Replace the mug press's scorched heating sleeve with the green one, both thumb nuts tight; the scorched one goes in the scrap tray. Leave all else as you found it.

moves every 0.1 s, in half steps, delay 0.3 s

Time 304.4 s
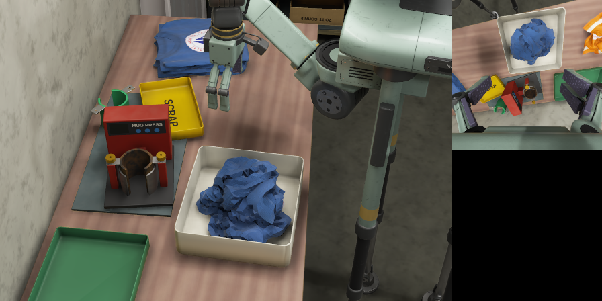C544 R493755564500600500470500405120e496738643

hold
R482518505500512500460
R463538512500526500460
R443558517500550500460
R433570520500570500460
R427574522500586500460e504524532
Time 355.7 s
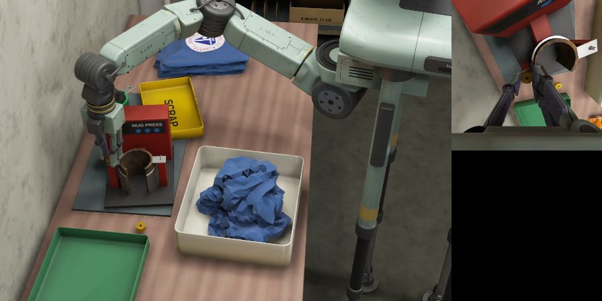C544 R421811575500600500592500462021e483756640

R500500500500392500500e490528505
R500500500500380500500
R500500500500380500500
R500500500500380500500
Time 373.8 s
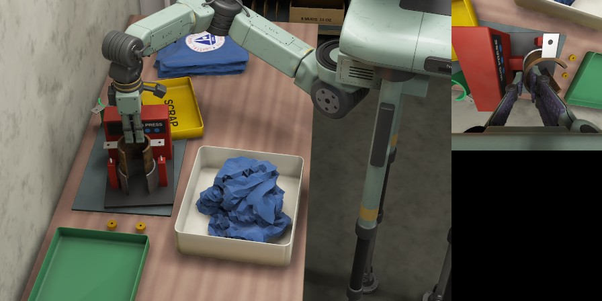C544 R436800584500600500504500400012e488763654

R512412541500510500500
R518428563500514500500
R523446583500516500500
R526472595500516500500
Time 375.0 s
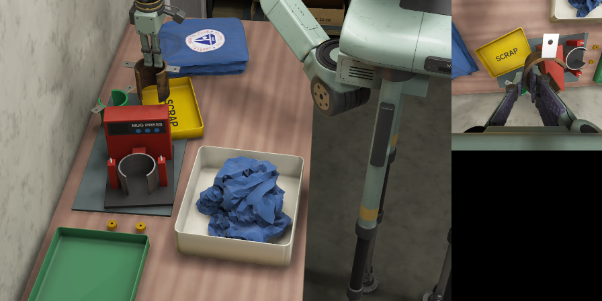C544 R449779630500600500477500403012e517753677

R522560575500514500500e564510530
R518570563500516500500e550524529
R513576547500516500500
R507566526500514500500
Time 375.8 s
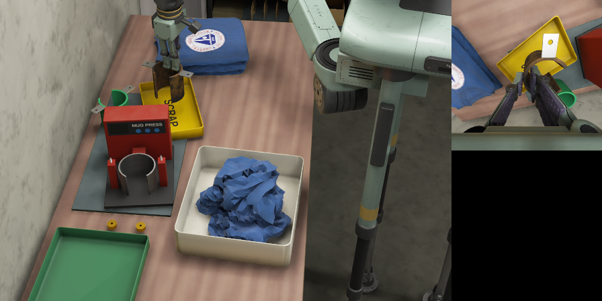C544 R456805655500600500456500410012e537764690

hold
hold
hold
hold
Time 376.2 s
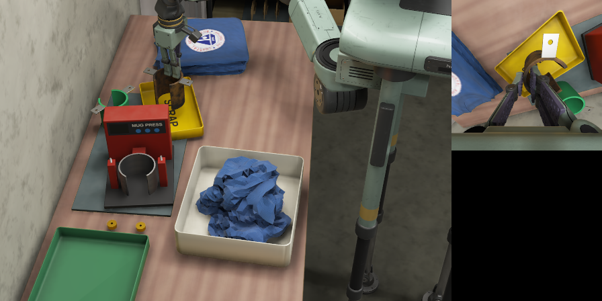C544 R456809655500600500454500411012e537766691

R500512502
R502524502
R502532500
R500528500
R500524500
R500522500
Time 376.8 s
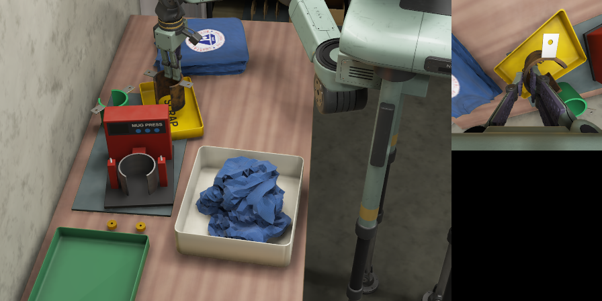C544 R456813655500600500454500411012e537768691

R500518500
R500512500
R502506500
hold
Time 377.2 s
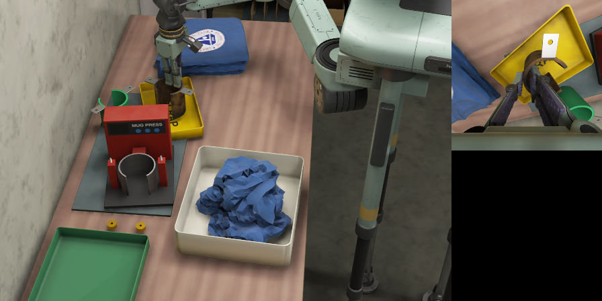C544 R456818655500600500454500411012e537771692

R500500500
R500500500500500500515
hold
hold
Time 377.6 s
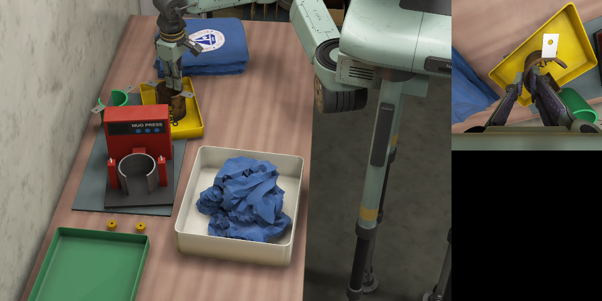C544 R456819655500600500454500411012e538771692

hold
hold
hold
hold
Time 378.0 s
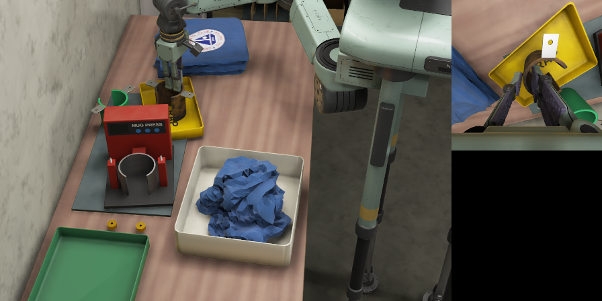C544 R456819655500600500454500411027e538771692

hold
R500480500
R498460498500502500500
R487452491500510500500
R473460484500520500500
R463472478500540500500
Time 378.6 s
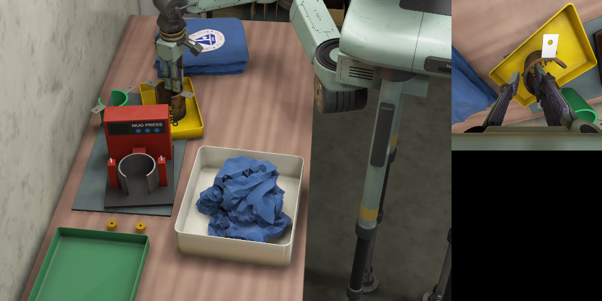C544 R456816655500600500454500411027e537769692

R454486473500558500500
R448494467500574500500
R442498463500582500500
R436498460500584500500
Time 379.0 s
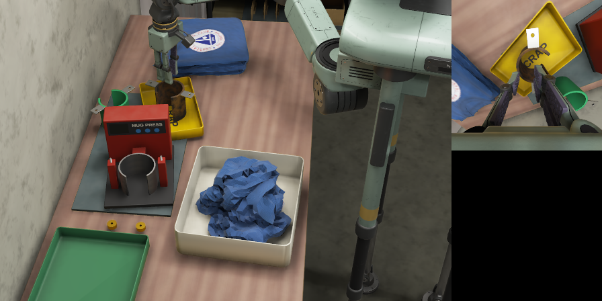C544 R450809652500600500436500423027e530763688

R431498458500584500500
R438498460500584502500
R444498465500586502500
R452504471500584502500e454504469
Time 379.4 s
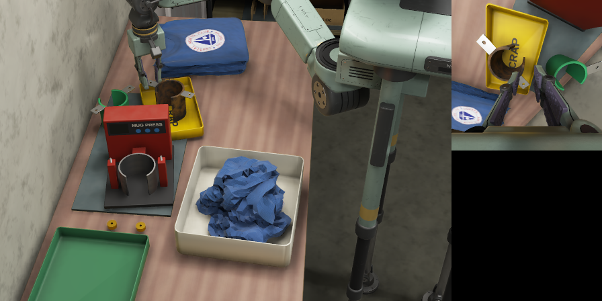C544 R435808642501600500402501481027e516758679

R454510471500582502500e456514472
R465522478500570502500
R477526487500554502500
R490522495500532500500
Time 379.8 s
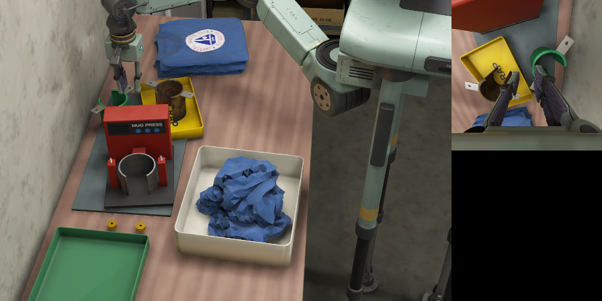C544 R425809636501600500406501535027e506758672

R498514498500516500500
hold
hold
hold
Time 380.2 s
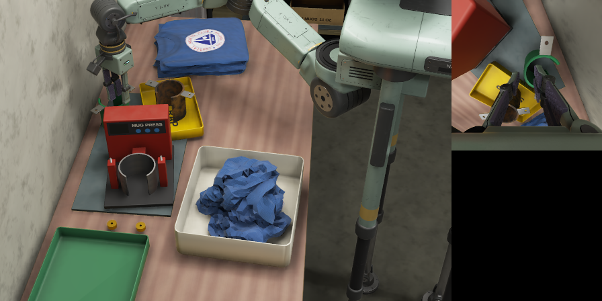C544 R421813633501600500424501565027e503759670

hold
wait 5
R500510502
R500522502
R500526502
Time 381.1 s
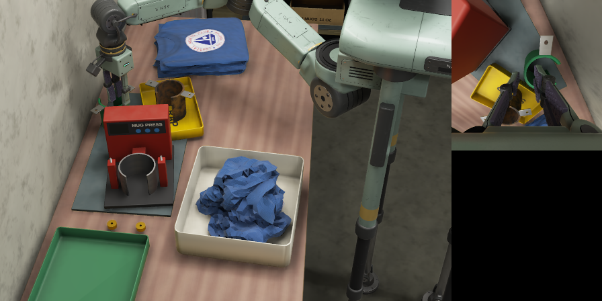C544 R421814633500600500424500565027e503759670

R500522500
R500516500
R500512500
R500508500
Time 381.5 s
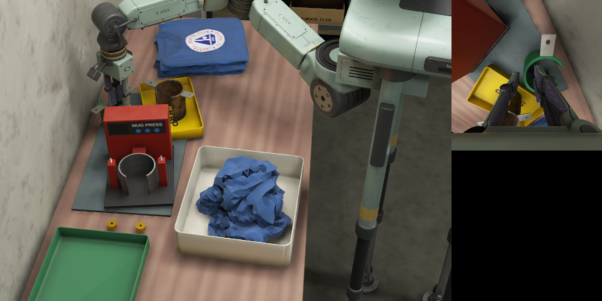C544 R421819634500600500424500565027e503761671

R500504500
hold
R500500500500500500472
hold
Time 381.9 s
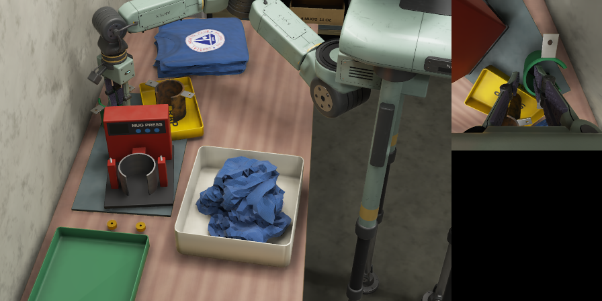C544 R421820634500600500424500565027e503762671

hold
hold
hold
hold
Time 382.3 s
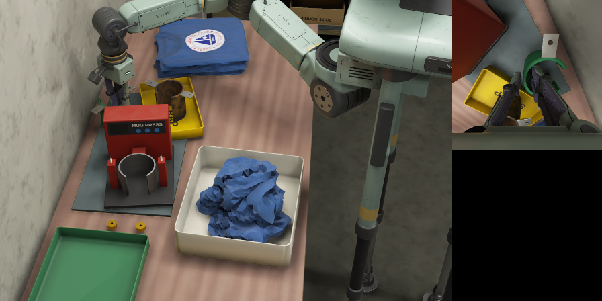C544 R421820634500600500424500565013e503762671

hold
hold
hold
hold
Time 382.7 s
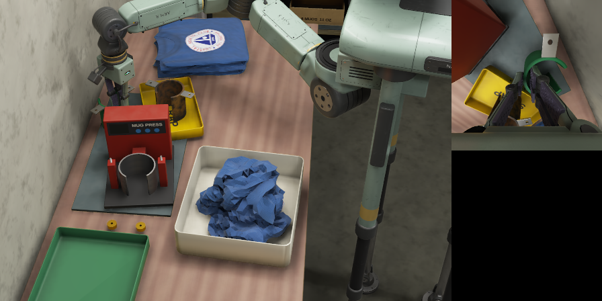C544 R421820634500600500424500565012e503762671

R500494500
R500484500500498500500
R500458500500492500500
R500432500500484500500
R500410496500470500500
R500400492500456500500
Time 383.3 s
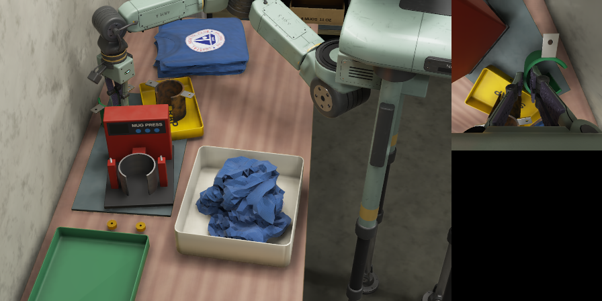C544 R421818634500600500423500564012e503760671

R501396486502444500500
R501398482502438500500
R500402472500436500500
R500412458500436500500
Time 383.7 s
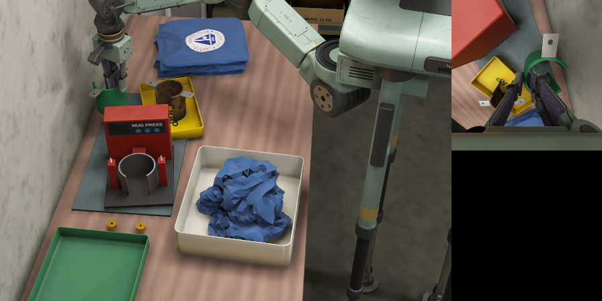C544 R421799633500600500409501542012e503753666

R502436434500436502500
R505460412500434502500
R510482403500436500500
R518490399500434500500
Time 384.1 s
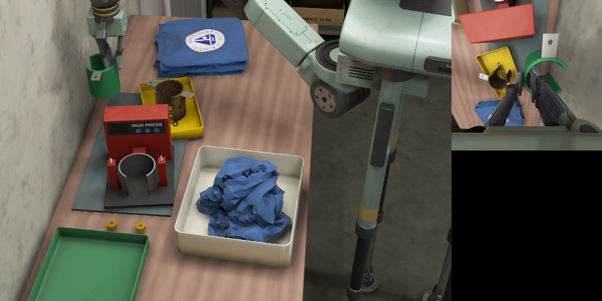C544 R421777623500600500401500489012e498748658

R533494404500434500500
R541496413500436500500
R544508421498436500500
R540524432498438498500
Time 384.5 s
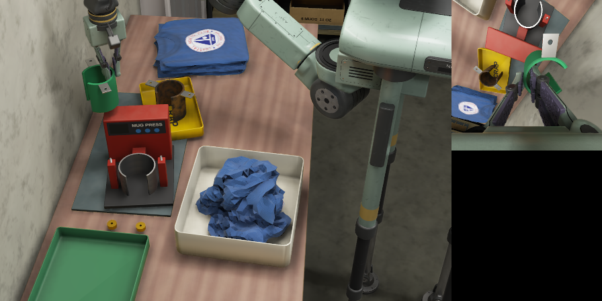C544 R424775604500600501414500449012e494747650

R533548450500436498500
R524566465500434500500
R515574479498436500500
R507570488498440500500
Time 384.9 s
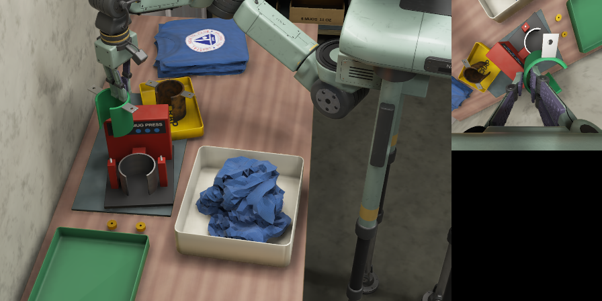C544 R434780587500600501452501412012e491751649

R502556496500452500500
R500540500500464500500
R500524502500478500500
R500512500
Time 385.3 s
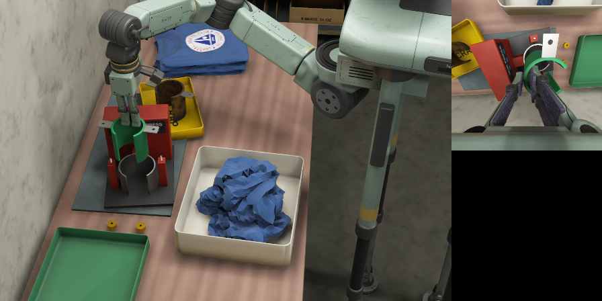C544 R436793584500600500491500400012e488761653

R500502500500498500500
hold
R500498500
hold
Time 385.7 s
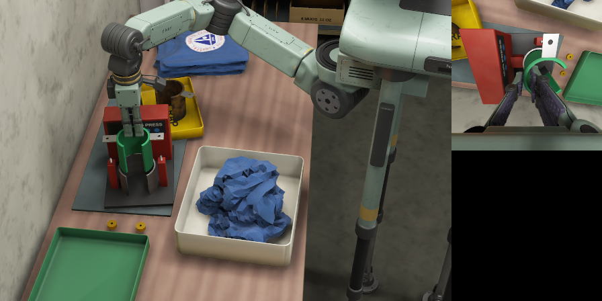C544 R436798584500600500504500400012e487764653

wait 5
R500500500498502500500
R500502502496502502500
R500506502496502502500
R500508500
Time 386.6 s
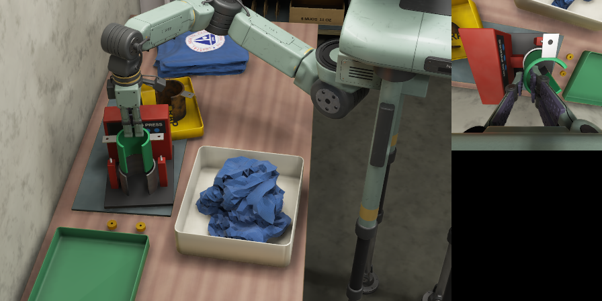C544 R436798584500600500504500400012e487764654

R500510498
R502512500
R502510500
R500498500
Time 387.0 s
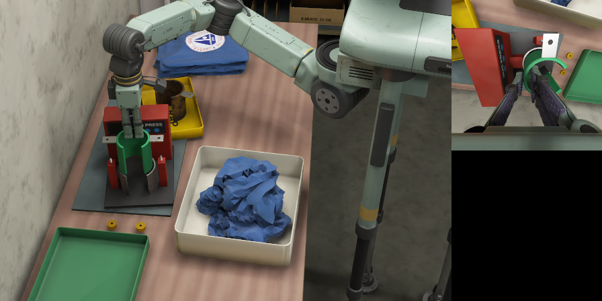C544 R436800584499600498503498400012e488765655

hold
hold
hold
hold
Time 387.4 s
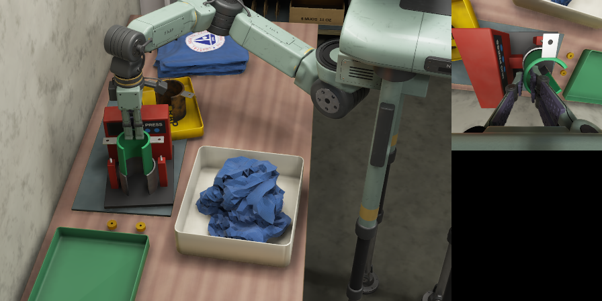C544 R436800584499600498503498400012e488765655

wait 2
R502500500
R502502500
R500504502
hold
R500504500
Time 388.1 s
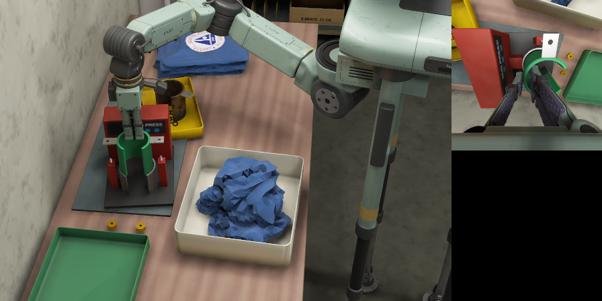C544 R436801584498600498503498400012e488765655

hold
hold
R498504500
R498504502
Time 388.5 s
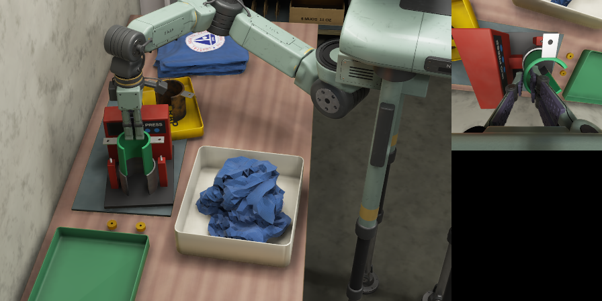C544 R436801584498600498503498400012e488766656

R500502502
R502504500
R502502498
hold
R498504498
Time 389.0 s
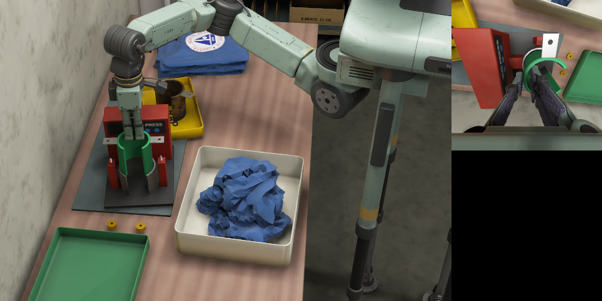C544 R436801584498600497503497400012e488766656

R498504496
R498504498
R496504500
R494502500
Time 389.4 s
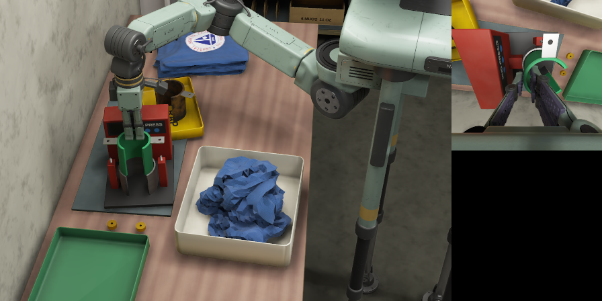C544 R436801584498600498503498400012e488765655

hold
R496504502502502502500
R498504504
hold
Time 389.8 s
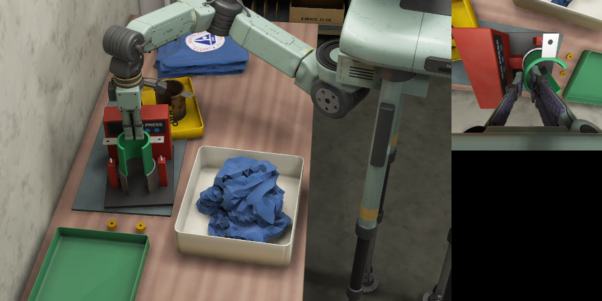C544 R436801584500600498504498400012e488765655

R500500500
R500498500
R500500500
R500502500
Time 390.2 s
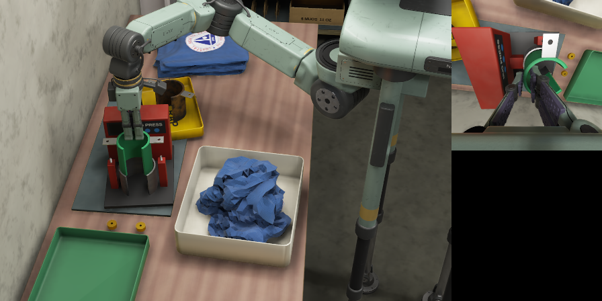C544 R436801585499600499503499400012e488765655

R500504500500498498500
hold
R500504500
hold
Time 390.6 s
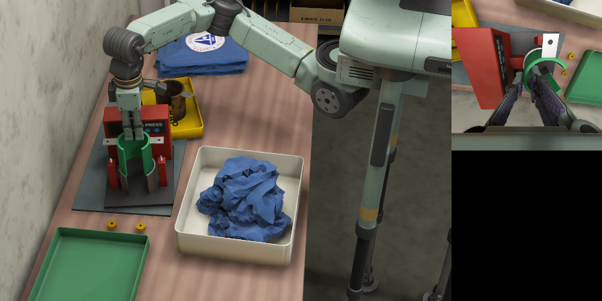C544 R436802585499600499503499400012e488766655

R500504500
hold
R500504500
hold
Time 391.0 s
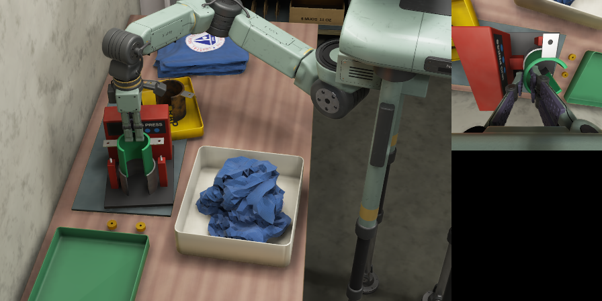C544 R436803585500600499504499400012e488766655

R500504500
hold
R500504500
R500504500
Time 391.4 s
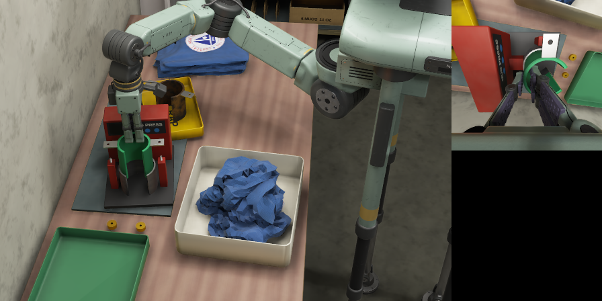C544 R436803585500600499504499400012e488767655

R500504500
R500502500
R500502500
R500504500
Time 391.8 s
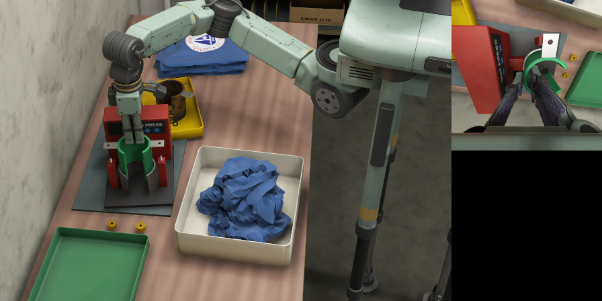C544 R436805585500600499504499400012e487767656

R500504500
R500502500
R500502500
R500504500
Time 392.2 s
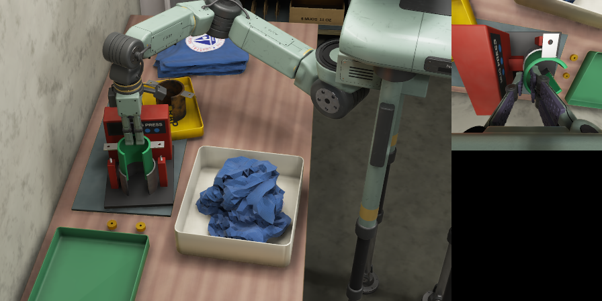C544 R436806585500600499504499400012e487768656

R500504500
R500502500
R500502500
R500504500
